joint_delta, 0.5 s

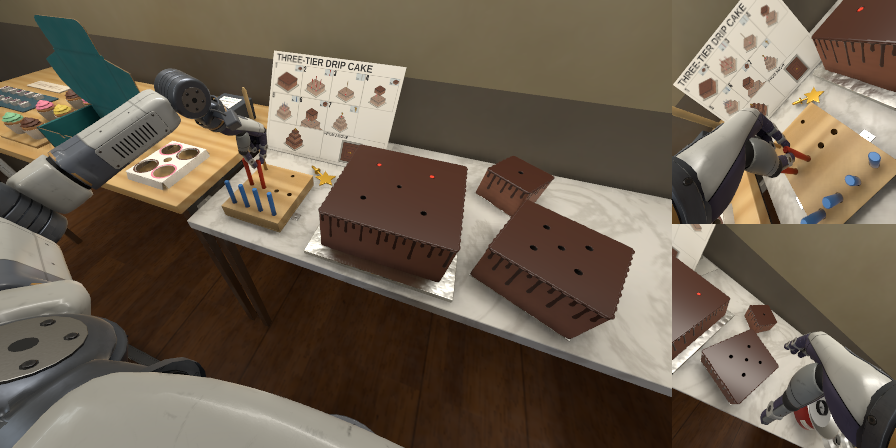R joints 119 68 -77 114 -91 96 -134, 468 -303 348, 0 0 -100, 100 0 0, 96, tips 15 -12 123, 21 106 124, 4 106 125, -13 107 122, -28 104 102. L joints 54 72 -42 96 78 -67 3, 574 421 122, 0 0 -100, -96 27 0, 1, tips 15 -35 124, 16 -58 126, 7 -44 72, -10 -40 63, -21 -39 57. Torso joints 599. Base. Camera 123 29 508, 62 24 -74, 36 -93 0

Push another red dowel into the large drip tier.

Rt500500500 L639459515475513348512499t501492498i501508498m500500495r500500495l500499497 B500500500
